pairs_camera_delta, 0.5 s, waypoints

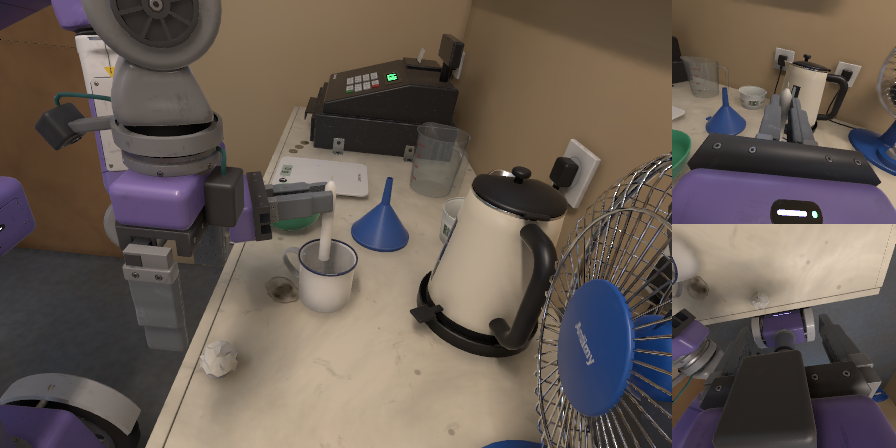R -126 56 352, -9 84 54, -4 54 -84, 94. L -19 -35 540, 96 -12 23, 26 54 -80, 15. Camera 1261, 9 -84 -54

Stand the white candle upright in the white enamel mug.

R: position x=+0 y=+0 z=+0 | L: position x=-6 y=+55 z=+36 rotation rx=-0.1 ry=+0.1 rz=+0.3 grip=-5
